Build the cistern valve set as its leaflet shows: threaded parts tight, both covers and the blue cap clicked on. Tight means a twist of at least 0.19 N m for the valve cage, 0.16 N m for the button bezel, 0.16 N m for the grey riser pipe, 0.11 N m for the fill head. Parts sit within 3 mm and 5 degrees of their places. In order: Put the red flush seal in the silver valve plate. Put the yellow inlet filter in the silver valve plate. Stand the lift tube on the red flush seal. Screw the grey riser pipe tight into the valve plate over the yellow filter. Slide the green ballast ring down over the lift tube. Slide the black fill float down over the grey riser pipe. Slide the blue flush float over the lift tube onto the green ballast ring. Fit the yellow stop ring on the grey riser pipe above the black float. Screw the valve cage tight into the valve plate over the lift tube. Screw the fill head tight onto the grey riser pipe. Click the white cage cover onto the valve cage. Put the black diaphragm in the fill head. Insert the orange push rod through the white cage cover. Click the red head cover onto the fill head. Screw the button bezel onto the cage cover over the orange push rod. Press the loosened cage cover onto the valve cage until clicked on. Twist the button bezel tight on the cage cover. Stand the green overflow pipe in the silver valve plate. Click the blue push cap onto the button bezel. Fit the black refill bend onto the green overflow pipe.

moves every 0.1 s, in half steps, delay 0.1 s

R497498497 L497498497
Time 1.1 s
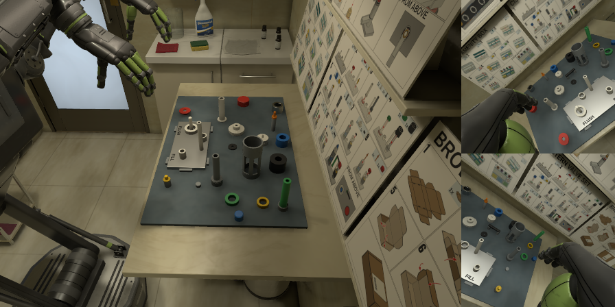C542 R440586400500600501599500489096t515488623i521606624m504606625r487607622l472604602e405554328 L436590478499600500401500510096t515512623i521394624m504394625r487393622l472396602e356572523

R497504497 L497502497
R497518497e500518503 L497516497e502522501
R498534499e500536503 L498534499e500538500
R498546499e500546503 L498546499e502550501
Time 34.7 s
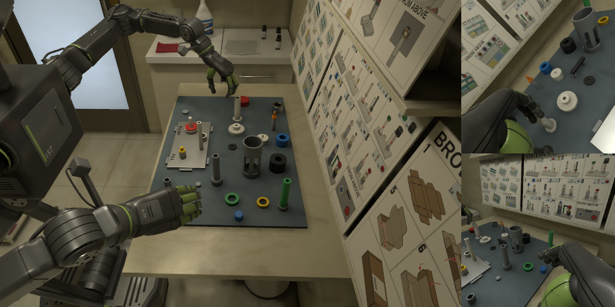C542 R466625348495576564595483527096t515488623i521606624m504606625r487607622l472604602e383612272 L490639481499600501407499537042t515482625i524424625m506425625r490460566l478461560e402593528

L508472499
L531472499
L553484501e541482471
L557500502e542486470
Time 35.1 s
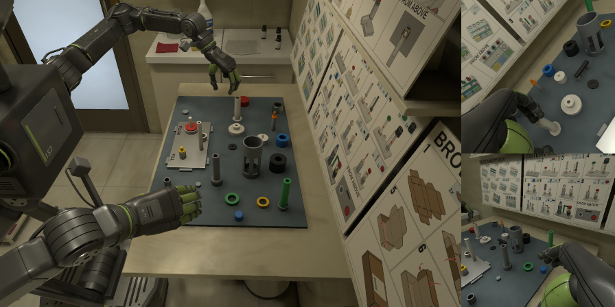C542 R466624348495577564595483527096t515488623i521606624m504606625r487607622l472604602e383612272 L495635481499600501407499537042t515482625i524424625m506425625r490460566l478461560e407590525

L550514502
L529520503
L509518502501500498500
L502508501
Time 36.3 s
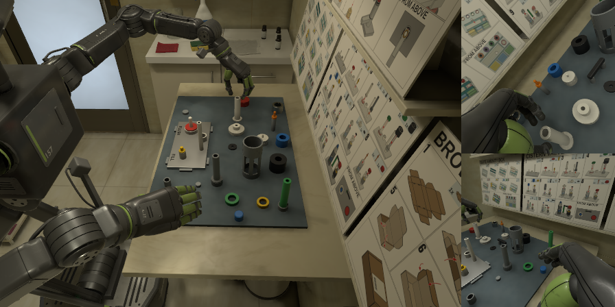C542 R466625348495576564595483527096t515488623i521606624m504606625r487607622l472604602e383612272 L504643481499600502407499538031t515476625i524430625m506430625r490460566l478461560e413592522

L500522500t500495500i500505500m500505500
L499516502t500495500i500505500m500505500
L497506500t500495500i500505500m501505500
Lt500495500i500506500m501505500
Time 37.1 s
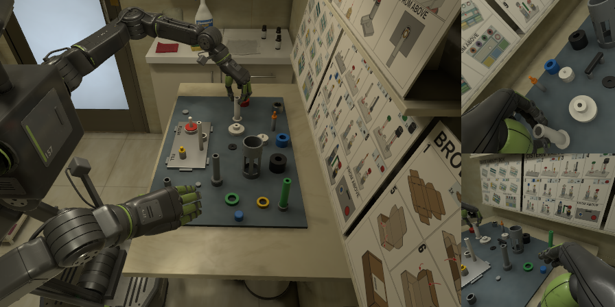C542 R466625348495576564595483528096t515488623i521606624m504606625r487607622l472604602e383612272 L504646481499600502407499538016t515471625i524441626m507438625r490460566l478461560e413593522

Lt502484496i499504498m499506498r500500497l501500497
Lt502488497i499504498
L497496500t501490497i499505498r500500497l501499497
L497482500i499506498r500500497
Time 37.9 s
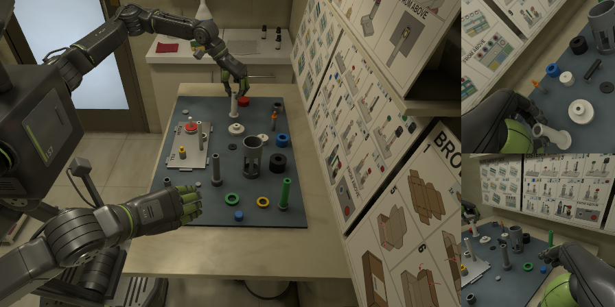C542 R466625348495576564595483528096t515488623i521606624m504606625r487607622l472604602e383612272 L499638478500600502406499534013t515468624i524440625m506439625r491460560l479460554e409589523

L422464460500492500500t501486496i498507498m500507497l500499498
L419468458499492502500r499499498
L419468458499492502500
L419468458499492502500l500499499e471484507
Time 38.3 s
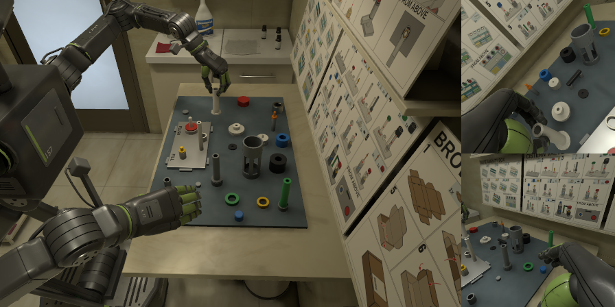C542 R466625348495576564595483527096t515488623i521606624m504606625r487607622l472604602e383612272 L482631469500600502404500528013t515468624i524440625m506439625r490459557l479459552e401587527

L420468459500492503500r500499499
L428474462502492501500
L441484468500494500500
L462502480499496502500r500498499
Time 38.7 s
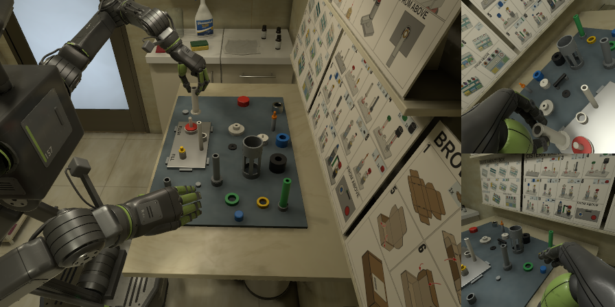C542 R466625347495576564595483528096t515488623i521606624m504606625r487607622l472604602e384613272 L466625461501600502402500522013t515468624i524440625m506439625r490458557l478458551e396585528

L481514492
L494512498
hold
hold
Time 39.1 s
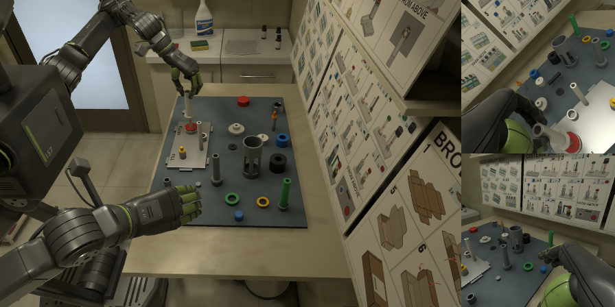C542 R466625348495576564595483528096t515488623i521606624m504606625r487607622l472604602e384613272 L464628460500600502402499521013t515468624i524440625m506439625r490457556l478458551e396585528

L497498500500498500500
hold
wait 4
L500498503
hold
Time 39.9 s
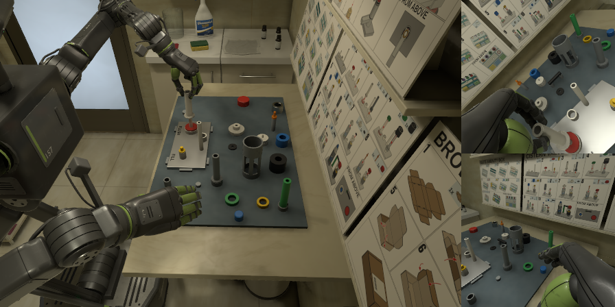C542 R466625348495576564595483528096t515488623i521606624m504606625r487607622l472604602e384613272 L464628460499600502402499520013t515468624i524440625m506439625r490457556l478458551e396585528

hold
hold
L496504499500500497500
L496508499499500494500
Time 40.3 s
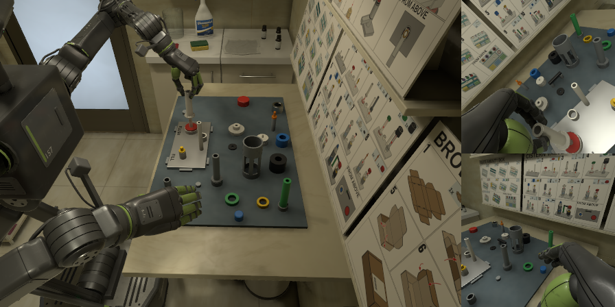C542 R466625347495576564595483527096t515488623i521606624m504606625r487607622l472604602e384613272 L464628460500600501402500520013t515468624i524440625m506439625r490457556l478458551e396585529

L496510499
L497512500
L499516502
L500522500
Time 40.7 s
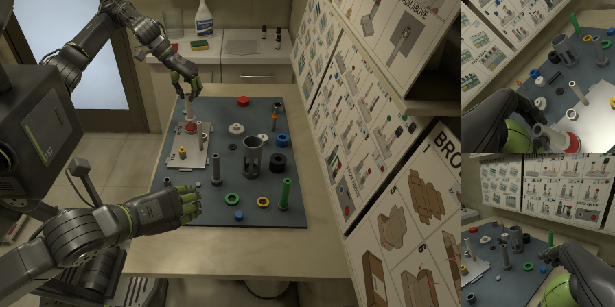C542 R466625348495576564595483527096t515488623i521606624m504606625r487607622l472604602e384613272 L464631460502600501402502520013t515468624i524440625m506439625r490457556l478458551e396587529

L498528499
L497532500e500506503
L499528502e500504503
L499518502e502506501
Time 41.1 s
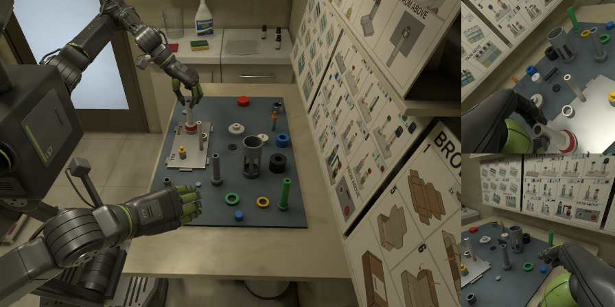C542 R466624348495576564595483528096t515488623i521606624m504606625r487607622l472604602e384612272 L464638460502600501402502520013t515468624i524440625m506439625r490457556l478458551e397588530

Le500502500
hold
hold
hold
Lt500493499i499504499m500504499
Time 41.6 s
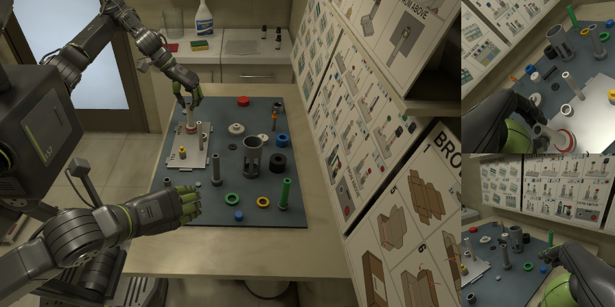C542 R466625347495576564595483527096t515488623i521606624m504606625r487607622l472604602e383612272 L464639460502600501402502520013t515468624i524440625m506439625r490457556l478458551e397589530

L499500502500498500500t501500500i500501500m500501500
L499498502t500502500i500498500m500498500
L499494502500502500500t500504500i500496500m500496500
L500482500t500510500i500488500m500489500r500501502l500501501
L500466497500498500500t500512500i500486500m500487500r500503503l500501504
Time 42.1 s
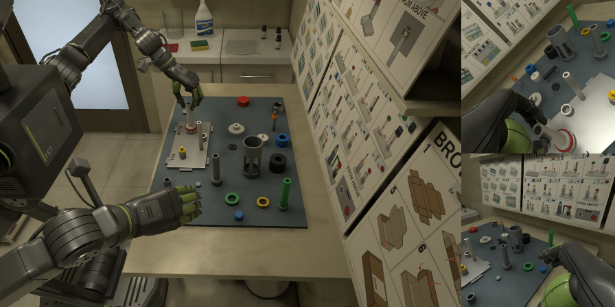C542 R466625347495576564595483527096t515488623i521606624m504606625r487607622l472604602e384612272 L464638460502600501402501520019t515471625i524437626m506436625r490457556l478458551e396588530

L505450484500488500500t500508500i500490500m500491500r500501505l500501503
L513446464500478500500r500501503l501501505
L523466439500472500500m501500500r500500502l500500503
L534492420500466500500r500499504l500500503e577430413
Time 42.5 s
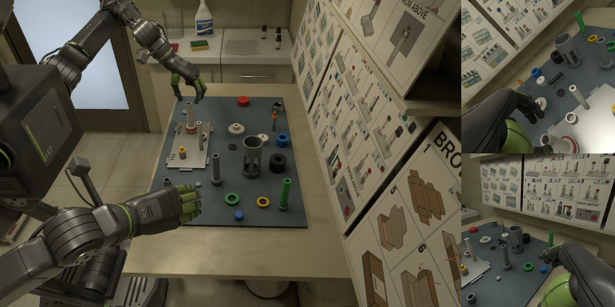C542 R466624348495577564595483528096t515488623i521606624m504606625r487607622l472604602e384612272 L466628455502600501400502509040t515481625i524425626m506426625r490459561l478460556e404578522

L537504412502464501500r500500504l500500502e581432396
L536504411502466501500
L536502411500466500500
L535504412498466499500r500501501l500501501
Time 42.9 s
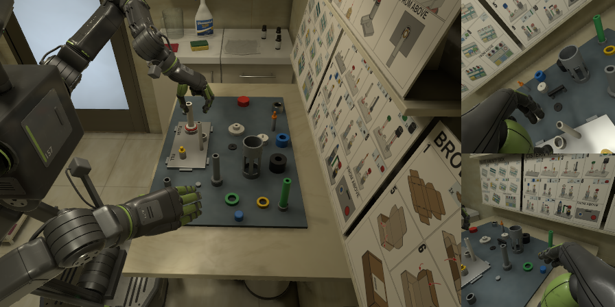C542 R466625347495576564595483527096t515488623i521606624m504606625r487607622l472604602e384612272 L475629435500600502401501483040t515481625i524425626m507426625r490459564l478460558e421567498

L535504412498466499500r500501501e553482381
L535502412500466500500e544490376
L535502415500466500500r500500501l501500501e537504378
L534504420498468499500e530514386
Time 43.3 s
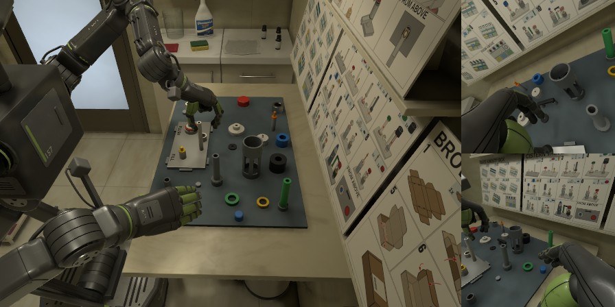C542 R466625347495576564595483528096t515488623i521606624m504606625r487607622l472604602e383612272 L483630415500600502409501458040t515481625i524425626m507426625r490460565l478461559e432565471

L528506433498472499500
L520512449498478499500
L511516470500484497500
L503518490501490498500
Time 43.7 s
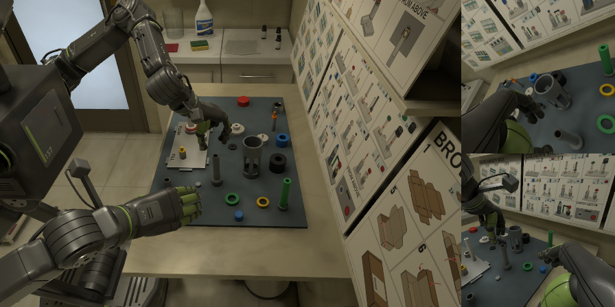C542 R466625347495576564595483527096t515488623i521606624m504606625r487607622l472604602e384612272 L488633401500600502419501441040t515481625i524425626m507426625r490460566l479461560e435569454

L500510500500496500500
hold
hold
hold
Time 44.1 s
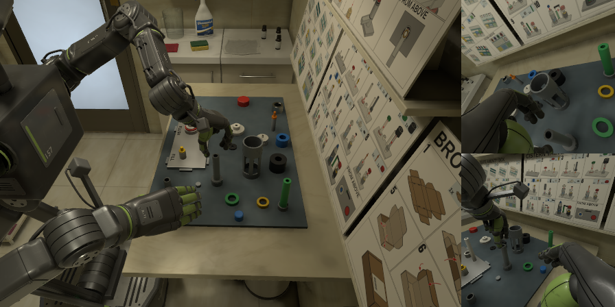C542 R466625347495576564595483528096t515488623i521606624m504606625r487607622l472604602e384612272 L489635400500600502421501438040t515481625i524425626m507426625r490460566l479461560e436571453

hold
hold
L497508500t500494500i500506500m500505500
L496518499
L497526497i500506500m500505500
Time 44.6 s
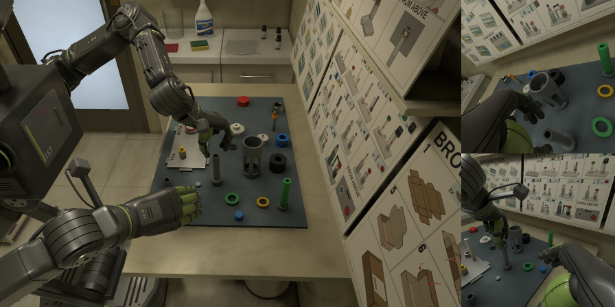C542 R466625347495576564595483527096t515488623i521606624m504606625r487607622l472604602e383612272 L489636400500600502421501438035t515478625i524428626m507428625r490460566l479461560e436571453

L497530497498500499500t500495500i500506500m500505500
L497526500t500495500i500506500m500505500
L497516503t500495500i500506500m500505500
L497506503499500502500t500495500i500506500m500505500
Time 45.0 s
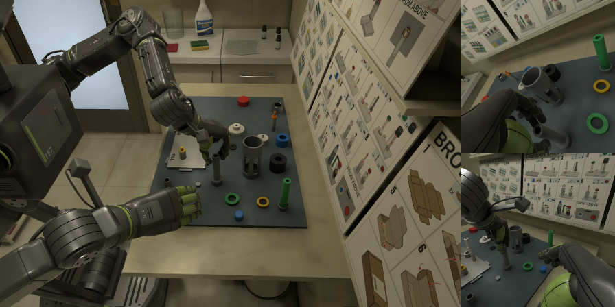C542 R466625347495576564595483527096t515488623i521606624m504606625r487607622l472604602e383612272 L488643399500600501421501439020t515471625i524436626m507435625r490460566l479461560e438574452

L497500503t500495500i500506500m500505500
Lt500495500i500506500m500505500
Lt500499500i500507500m500503500
Lt500496499i499503499m500502499
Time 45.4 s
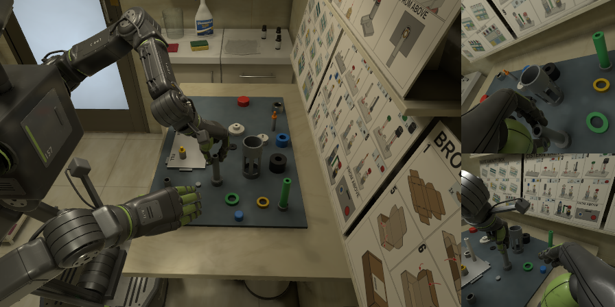C542 R466625347495576564595483528096t515488623i521606624m504606625r487607622l472604602e383612272 L488643400500600501421500439013t515469625i524442626m507439626r490460566l479461560e438574453

Lt501491497i499503498m499503498r500500498l500500498
Lt502485495i499504497m499504497r500500497
Li499505498l501500497
L497496503i499507498m500506498r500500497l501500497
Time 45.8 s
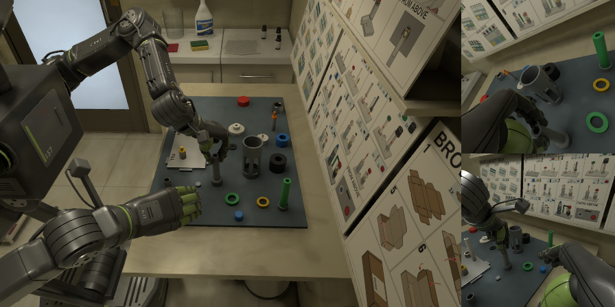C542 R466625347495576564595483527096t515488623i521606624m504606625r487607622l472604602e383612272 L488643400499600501421500439011t515466624i524441626m506439625r490460564l479461558e438574453

L497482503500498500500t501489497i498507498r500500497
L492464507500494500500m500507498l500500498e487480497
L473452524501486498500r500500497l500500498
L453448542501482498500
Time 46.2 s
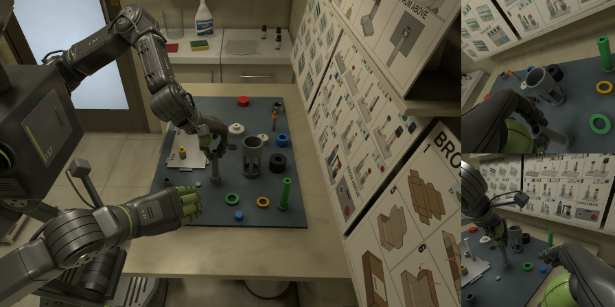C542 R466625347495576564595483528096t515488623i521606624m504606625r487607622l472604602e383612272 L487638401500600501423500436011t515467624i524442626m506439625r491460561l479461555e437572453

L439454556500480500500r500500497l500499498
L430462564500478500500
L428466568500478500500e470462553
L429468566500478500500r499499498l500499498e467464550
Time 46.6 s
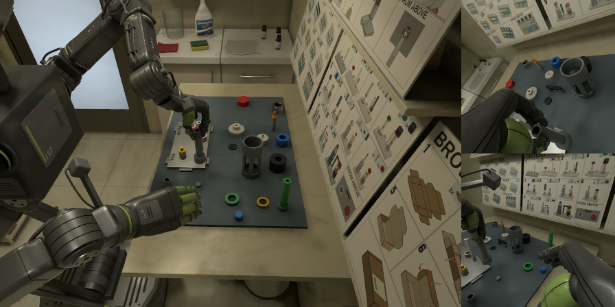C542 R466625347495576564595483528096t515488623i521606624m504606625r487607622l472604602e384613272 L474629413501600501434501425011t515467624i524442626m506439625r491460558l479460553e431564462

L435474558502480501500e469472545
L445484549500484503500
L465500531500488503500r500498499l500499499
L485514516502492501500
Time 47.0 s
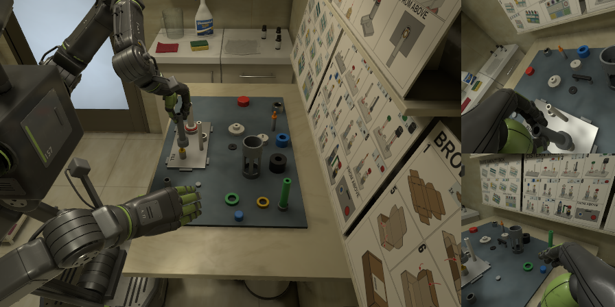C542 R466625347495576564595483527096t515488623i521606624m504606625r487607622l472604602e384613272 L461625425501600501445501416011t515467624i524442626m506439625r490459556l478459551e425558474

L495514506
hold
hold
hold
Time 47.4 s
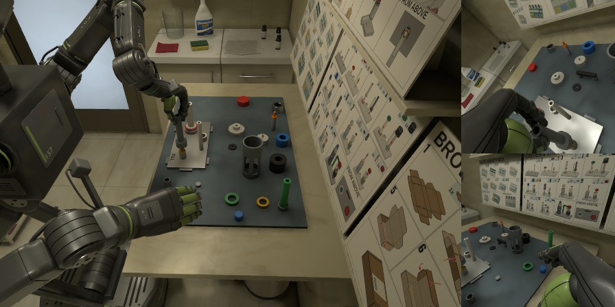C542 R466625347495576564595483528096t515488623i521606624m504606625r487607622l472604602e384613272 L461627425500600502447502415011t515467624i524442626m506439625r490457556l478458551e425558473

hold
L498506499
L498514496502500501500
L498516499
